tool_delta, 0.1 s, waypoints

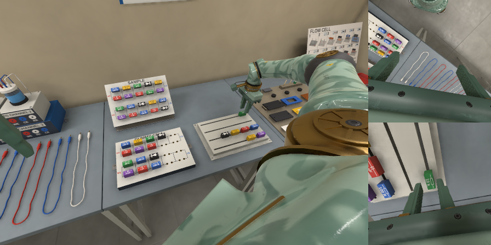R 304 526 606, 1 100 0, -32 0 95, 28. L -266 182 86, 0 100 0, -72 0 -69, 110. Base. Head -44 46. Camera 597, 0 72 69, 100 0 0

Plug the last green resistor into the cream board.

R500500515500501499500 L500500501 B500500500 E501500
